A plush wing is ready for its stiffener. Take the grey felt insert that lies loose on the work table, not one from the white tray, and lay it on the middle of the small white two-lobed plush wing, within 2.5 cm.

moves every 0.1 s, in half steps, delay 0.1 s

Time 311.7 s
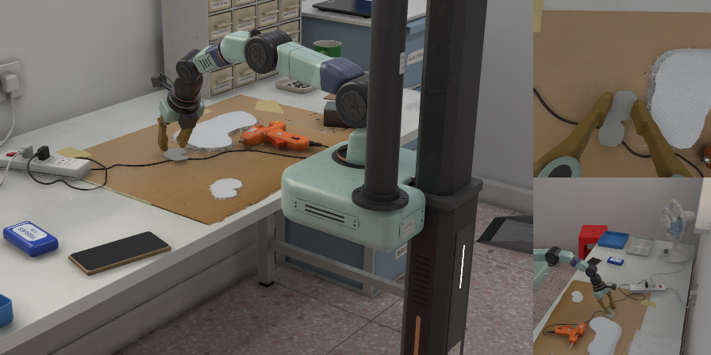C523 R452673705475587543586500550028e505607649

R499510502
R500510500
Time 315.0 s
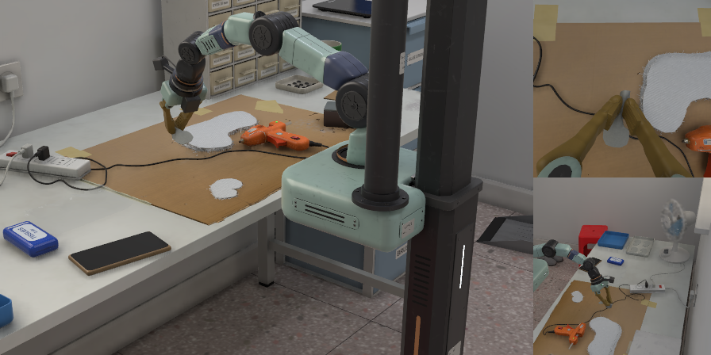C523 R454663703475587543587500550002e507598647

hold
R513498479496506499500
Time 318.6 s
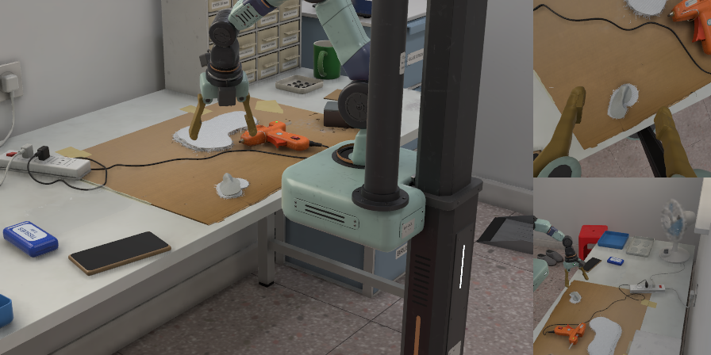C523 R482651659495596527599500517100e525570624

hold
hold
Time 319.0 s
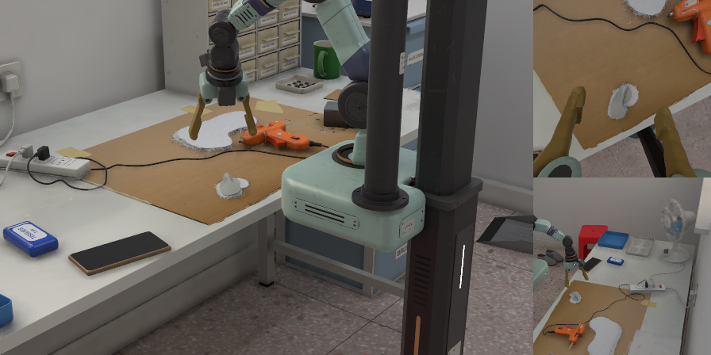C523 R482651659495596527599500517100e525570625

hold
hold
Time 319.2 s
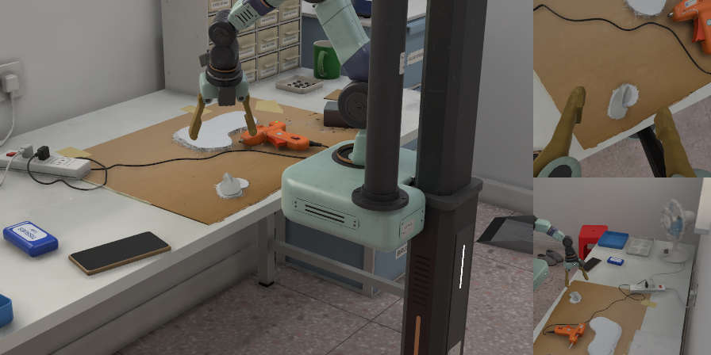C523 R482651659495596527599500517100e525570625

hold
hold
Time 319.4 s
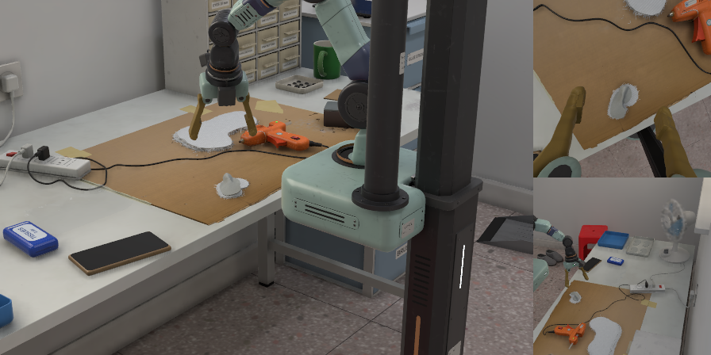C523 R482651659495596527599500517100e525570625

done
